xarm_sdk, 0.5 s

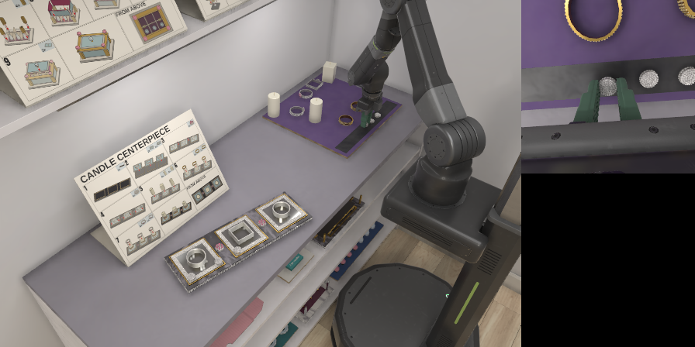R 447 -277 40, 1 0 -100, 1 -100 0, 20. Base. Camera -157 1075 1107, 47 -56 -68, -77 -64 -1
arm.set_servo_cartesian([447.1, -277.1, 39.6, 179.8, -0.4, 0.5])
arm.set_gripper_position(154)
base.move(0.0, 0.0, 0.0)

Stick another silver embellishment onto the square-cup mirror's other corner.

arm.set_servo_cartesian([441.1, -177.7, 73.0, 179.8, 0.0, -1.1])
arm.set_gripper_position(77)
base.move(0.0, 0.1, 0.0)
